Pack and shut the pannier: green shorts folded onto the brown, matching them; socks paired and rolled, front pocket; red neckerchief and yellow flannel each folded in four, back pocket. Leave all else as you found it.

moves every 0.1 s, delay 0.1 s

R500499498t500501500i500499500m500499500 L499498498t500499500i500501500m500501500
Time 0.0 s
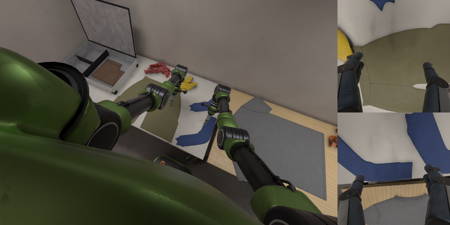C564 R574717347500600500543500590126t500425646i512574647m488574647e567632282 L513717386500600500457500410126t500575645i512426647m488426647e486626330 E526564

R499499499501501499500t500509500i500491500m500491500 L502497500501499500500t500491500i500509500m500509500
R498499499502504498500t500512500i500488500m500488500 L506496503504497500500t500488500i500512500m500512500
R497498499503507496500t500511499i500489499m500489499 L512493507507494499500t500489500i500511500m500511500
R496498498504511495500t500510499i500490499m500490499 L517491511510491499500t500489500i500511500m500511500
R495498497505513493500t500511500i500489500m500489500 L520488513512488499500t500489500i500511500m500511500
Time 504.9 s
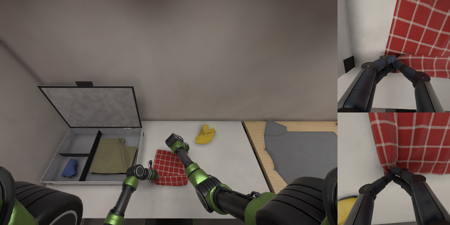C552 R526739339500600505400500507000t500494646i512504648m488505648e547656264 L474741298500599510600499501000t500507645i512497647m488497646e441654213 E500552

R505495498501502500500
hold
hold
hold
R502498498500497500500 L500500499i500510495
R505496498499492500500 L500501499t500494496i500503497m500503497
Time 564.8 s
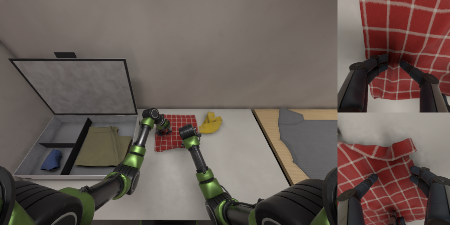C552 R531703349500600500472500404070t500456645i512543646m488543646e554658252 L492704361500600500600500501024t500521645i512480646m488480646e455652277 E500552

R518500499
R518500498
R519500498
R519500498
R519499498
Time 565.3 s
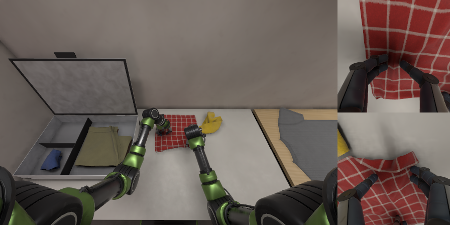C552 R539703349500600501472501404070t500456645i512543646m488543646e556659249 L492704362500600500600500501024t500521645i512480646m488480646e455652277 E500552

R519499498500500500500
R519499498
R518500498
R518500498
R518500498
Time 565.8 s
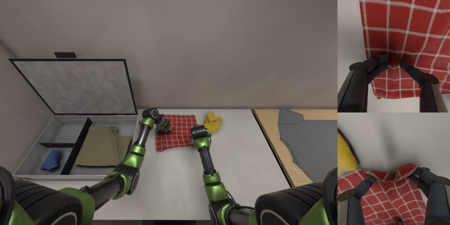C552 R547703349500600500472500404070t500456645i512543646m488543646e557659247 L492704362500600500600500501024t500521645i512480646m488480646e455652277 E500552

R519500498
R519500498
R517499498
R515499498
R512499498
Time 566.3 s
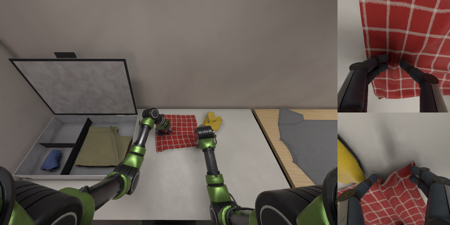C552 R554703348500600500472500404070t500456645i512543646m488543646e557659246 L492704362500600500600500501024t500521645i512480646m488480646e455652277 E500552

R509500498
hold
hold
hold
hold
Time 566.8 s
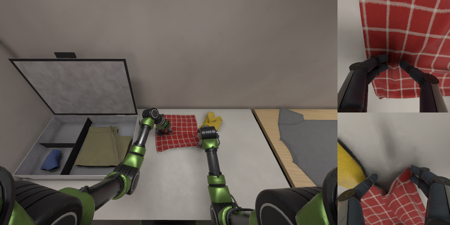C552 R557703348500600500472500404070t500456645i512543646m488543646e557659245 L492704362500600500600500501024t500521645i512480646m488480646e455652277 E500552

R501495499t500508500i500491500m500491500
R501491498t500512500i500488500m500488500
R501486497t500512500i500488500m500488500
R501482496t500512500i500488500m500488500
R500480494500504500500t500512500i500489500m500488500
R498479491499508500500t500503499i500499500m500498500
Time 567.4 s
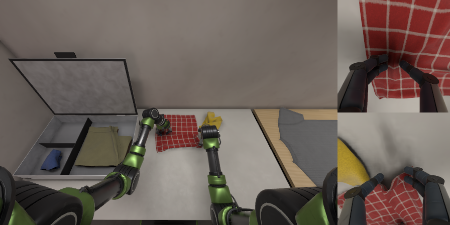C552 R558698347500600501471501404036t500473646i512526646m488526646e557659245 L492704362500600500600500501024t500521645i512480646m488480646e455652277 E500552

R494479489499511500500t500507498i500495499m500495499
R491480487500512500500t500501500i500499500m500500501
R489483486500512500500t500505499i500496499m500496499
R489485486500511500500t500500501i500499501m500498500
R490489488500508500500t500501500i500499500
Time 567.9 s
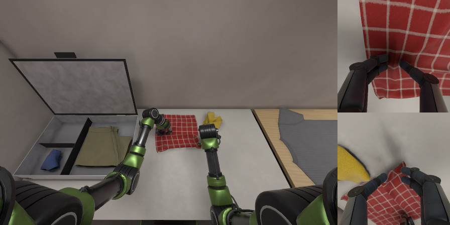C552 R555690342500600500456500410027t500479644i512523646m488522646e557659244 L492704362500600500600500501024t500521645i512480646m488480646e455652277 E500552

R492492491500506500500t500506498i500495499m500495499
R495495494t500501500i500499500m500499500
R497497497t500504499i500497499m500497499
Rt500496502i500501501m500502501
hold
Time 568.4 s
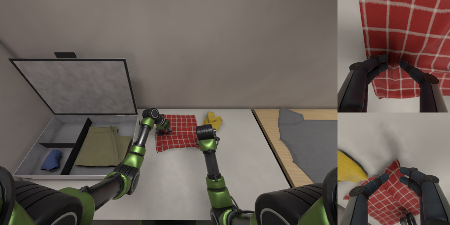C552 R553688340500600500451500413022t500481644i512520646m488519646e557659243 L492704362500600500600500501024t500521645i512480646m488480646e455652277 E500552

Ri500501501
hold
R500498499 L500499499
R500494499e500494502 L500494499e500494500
R500486499e500487502 L500487499e500486500
R500478499e500479502 L500478499t500504500i500496500m500495500e500478501
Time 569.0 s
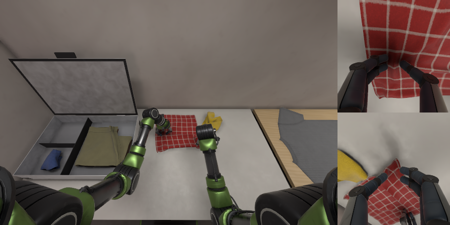C552 R552688340500600500451500413026t500478646i512521646m488521647e557659243 L492704361500600500600500501025t500522645i512480646m488480646e455652277 E500552

R500471499e500474503 L500471499t500504500i500495500e500474501
R499468499e499473503 L499467499e500472501
R499467499e499472503 L499467499e500472501
R499470499e500472503 L499469499t500501500e500472501
R500471499e500472502 L500472499e500472501
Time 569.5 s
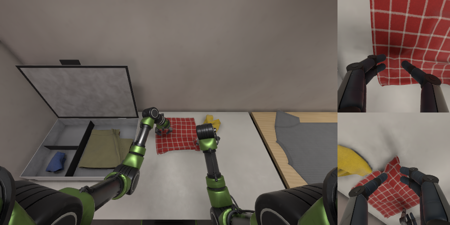C552 R552687340500600500451500413026t500478646i512521646m488521647e557660243 L492702361500600500600500501033t500526645i512475646m488475646e455653277 E500552

R500472499e500472502 L500472499e500472501
R500472499e500472501 L500472499e500472501
R500473499e500472501 L500472499e500472501
R500472499e500472501 L500472499e500472501
R500472499e500472501 L500472499e500472501
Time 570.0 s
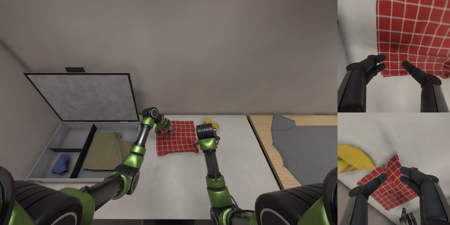C552 R552687340500600500451500413026t500478646i512521646m488521647e557659243 L492702361500600500600500501034t500526645i512475646m488475646e455652277 E500552

R500472499e500472502 L500472499e500472501
R500473499e500472501 L500473499e500472501
R500475499e500472501 L500475499e500472501
R500479499e500473499 L500479499e500472501
R499486499e500481500 L499486499e500480501
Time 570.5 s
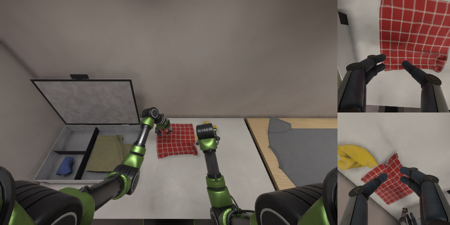C552 R553687340500600500451500413026t500478646i512521646m488521647e557659243 L492703361500600500600500501034t500526645i512475646m488475646e455652277 E500552

hold
hold
R500499499
hold
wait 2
R500500499501504500500 L500500498t500496500i500504500m500504500
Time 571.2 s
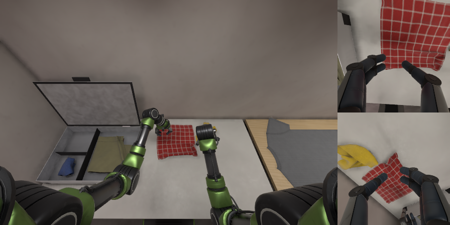C552 R552688340500600500451500413026t500478646i512521646m488521647e557659243 L492704361500600500600500501034t500526645i512475646m488475646e455652277 E500552

R500502499502507501500 L500500497501499500500t500497500i500502500m500502500
R500504498504512502500 L499501496502499500500i500502500m500502500
R500506498505516502500 L499502495503499500500t500497499i500503499m500503499
R499507498506519503500 L498503494504500500500t500492498i500506499m500506499
R499508498507521503500 L498503493504500500500t500499500i500501500m500501500
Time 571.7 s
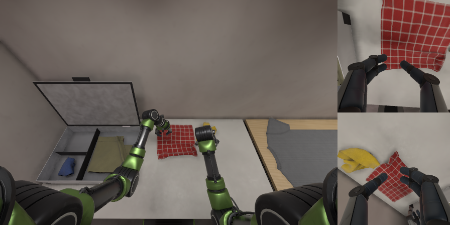C552 R552690340498600506437503422027t500478646i512521646m488521647e558659241 L492705360499600503600500502023t500520644i512480646m488480646e454653274 E500552

R499509498508522503500 L498503494504500500500t500495499i500504499m500504499
R500509498508522503500 L498503494504499500500t500503501i500498501m500498501
R500509498508522503500 L498504494504499500500t500503501
R500509498507522503500 L498504493504499500500
R499510497507523503500 L498504494505500500500
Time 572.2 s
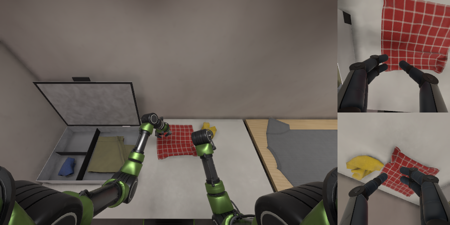C552 R552694340497599516418507443027t500478646i512521646m488521647e558659238 L491706358499600508600500503024t500521645i512480646m488480646e453654270 E500552

R499510497507523503500 L498504493504500500500
R500509498507523503500 L498504494504500500500
R500509498507522503500 L499504494503499500500
R500509499505522505500 L499504493
R499509499504522506500 L499503494
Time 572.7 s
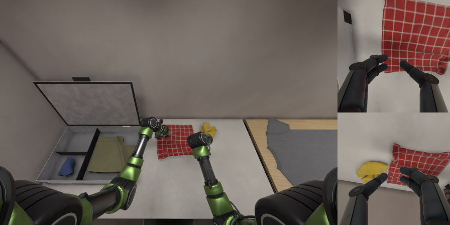C552 R552698339499596527404507473027t500478646i512521646m488521647e559658237 L490708356499599513600500503025t500522645i512479647m488479647e452656265 E500552

R500509499503523507500 L498503494501500500500
R500510498502523507500 L498504494
R500510498502523508500 L498504493
R500510498502522508500 L498504493500499500500
R500509498503522508500 L499504493
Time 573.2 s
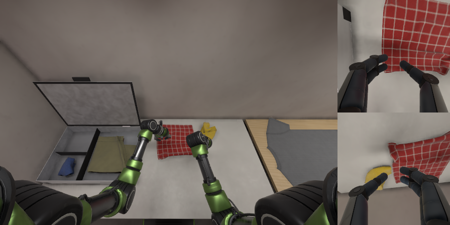C552 R552703339498595531400496508027t500478646i512521646m488521647e558659240 L490710354499599514600500504025t500522645i512479647m488479647e451657262 E500552

R500510498502522507500 L499504493
R500510498502522507500 L499504493
R500509499502522508500 L498504493
R500509498502522508500 L498504494
R499509498503523508500 L498503494500499499500
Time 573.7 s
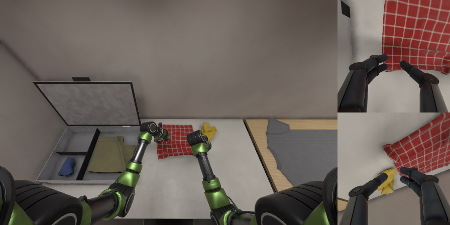C552 R552707339499594535409484538027t500478646i512521646m488521647e557659243 L489712351499599514600500504025t500522645i512479647m488479647e451657259 E500552

R499509498502523508500 L499503494
R500509498502523508500 L499504493
R500508499501522508500 L499504493
R500508498500522508500 L499504493
R500508498500522509500 L499504494
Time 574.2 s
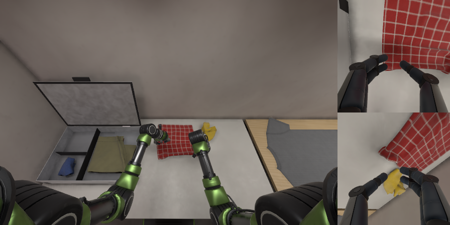C552 R552710339500593537426475562027t500478646i512521646m488521647e557659244 L489714349500599514600500505025t500522645i512479647m488479647e450658257 E500552

R500508498500522509500 L499504494499499500500
R500507499500522509500 L499504494
R500507499500522509500 L499504493
R500507499500522509500 L499504493499500500500
R500507498500522509500 L499504493499500500500
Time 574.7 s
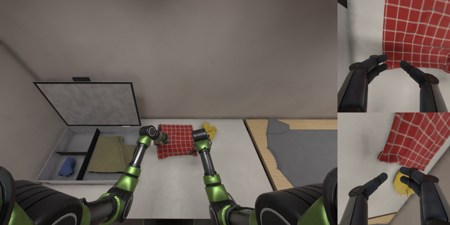C552 R552714339500593538456466583027t500478646i512521646m488521647e557659247 L489716347500599512600500506025t500522645i512479647m488479647e450658255 E500552

R500507498500522509500 L499504493
R500507498500522509500 L498504493499499500500
R500507498500522509500 L499504493
R500507498500522509500 L499504494
R500506498499522509500 L499504493499500500500
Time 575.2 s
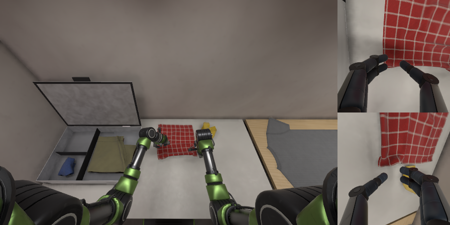C552 R552717338500593537485463592027t500478646i512521646m488521647e557659247 L488717345500599511600500507025t500522645i512479647m488479647e449658254 E500552

R500506498498522508500 L499504493
R499506499497522508500 L499504493498499500500
R499506499497522507500 L499504492
R499505499496522508500 L499504492
R499505499496522507500 L499504492499499500500
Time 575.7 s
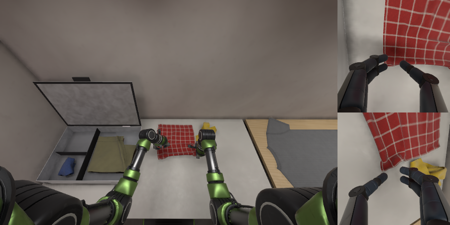C552 R552720338501594533522467592027t500478646i512521646m488521647e557659249 L488720342499600509600500508025t500522645i512479647m488479647e449658252 E500552

R499504499496523507500 L499504492499499500500
R499505498496523507500 L500504492498499500500
R499505498496522507500 L500504492
R499505498496522507500 L500504492499499500500
R499505499497522507500 L499504492499499500500
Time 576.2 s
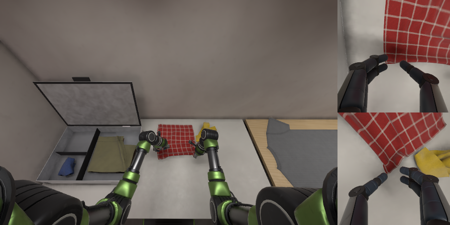C552 R552722338502596527553476582027t500478646i512521646m488521647e557658251 L488721339499600507600500509025t500522645i512479647m488479647e449658250 E500552

R499505499497523507500 L499504492499499500500
R499504499496523507500 L499504492498499500500
R499505499496522507500 L500505493
R499504499495522505500 L500505493498499500500
R499505499494522504500 L500505494
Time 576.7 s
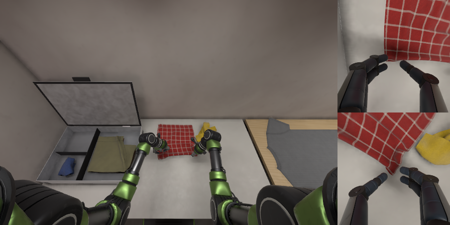C552 R551724338500598522576485564027t500478646i512521646m488521647e558658251 L488723336499600505599500510025t500522645i512479647m488479647e448659249 E500552

R499504499493523503500 L500505494
R498504499493523503500 L500505494499499499500
R498504499493523503500 L500506494498499499500
R499504500494522502500 L500506494
R499504500494522502500 L500506494498500500500
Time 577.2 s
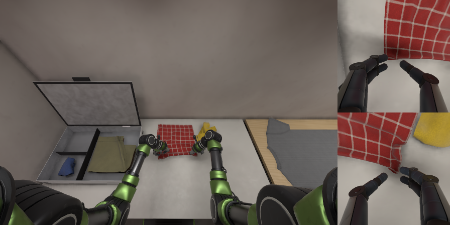C552 R551727337502599511594495534027t500478646i512521646m488521647e558658252 L488726334500600503599500511025t500522645i512479647m488479647e448659248 E500552

R499505500493522502500 L500506494
R499504499494521503500 L500506495498500500500
R499503499494519502500 L500505495
R499502499496515502500 L500504497499499500500
R499502499497511501500 L500503497
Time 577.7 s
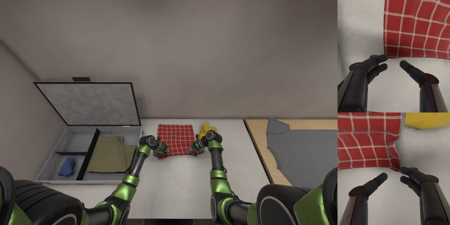C552 R551728337501600502600499509027t500478646i512521646m488521647e558658253 L488728332500600500599500511025t500522645i512479647m488479647e448659248 E500552

hold
hold
R500500499500501500500
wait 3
R499502500500502500500 L499502500500499500500
R499505501500503500500 L498505500500497500500
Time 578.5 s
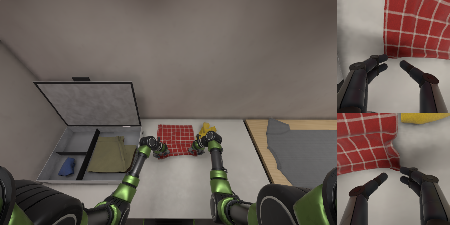C552 R551729337500600500600500501027t500478646i512521646m488521647e558658253 L488729332500600500599500512025t500522645i512479647m488479647e448659247 E500552

R499510502500506500500 L496510501500495500500
R499513502500508500500 L496513501500493500500
R499516502500509500500 L496516501500492500500
R499517502501509500500 L497517501500492500500
R499517501501508500500 L497517501500494500500
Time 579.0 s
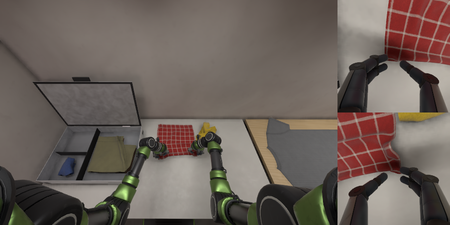C552 R550734338500600499600500491027t500478646i512521646m488521647e558658253 L487734332500600500598500520025t500522645i512479647m488479647e448659248 E500552

R500516500501506500500 L498516501500496500500
R500513500500504500500 L499513500
R500509500 L499509500
R500505500 L499505499
hold
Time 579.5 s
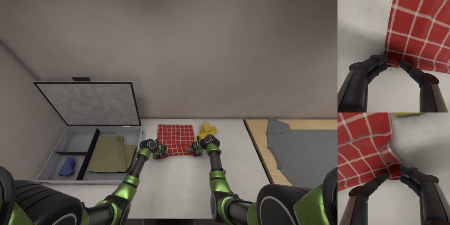C552 R550740339500600500599500484027t500478646i512521646m488521647e558658254 L486740333500600499597500525025t500522645i512479647m488479647e448659249 E500552

hold
L500500499
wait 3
R500500499 L500500499
R500501499 L500501499
L500502499
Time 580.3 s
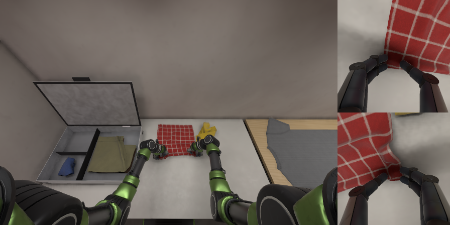C552 R550740339500600500599500484027t500478646i512521646m488521647e558658254 L486740333500600500597500525025t500522645i512479647m488479647e448659249 E500552

R500501499
L499502499
R500501499 L499502499
L499502499
R499501500 L500502499500499500500
hold
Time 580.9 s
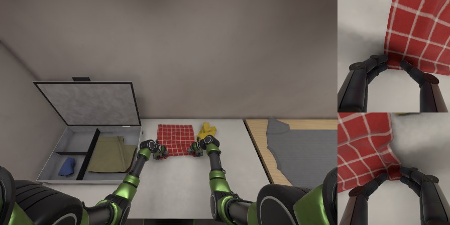C552 R550741339500600500599500484027t500478646i512521646m488521647e558658255 L486741333500600500597500525025t500522645i512479646m488479646e448659250 E500552

hold
R500501499
hold
Lt500501501
Rt500504500i500496500m500496500 Lt500497500i500504500m500504500
Rt500505500i500495500m500495500 Lt500496500m500505500
R499501499t500505500i500495500m500495500 L500502499t500495500i500505500m500505500
